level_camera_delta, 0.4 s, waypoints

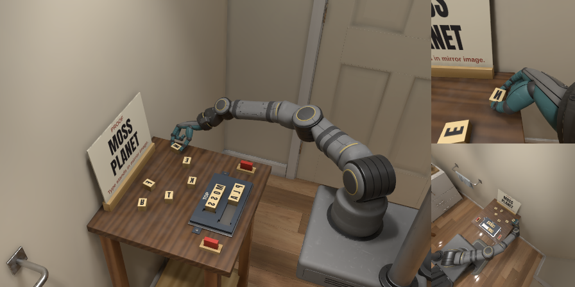R -128 999 1136, -42 73 -55, -79 1 61, 16, tips 13 19 104, 13 58 105, 5 37 60. Base. Camera 1021, 0 66 75, 100 -1 0

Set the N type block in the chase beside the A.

R500487499500500500485t501517495i502485495m500500497 B500500500
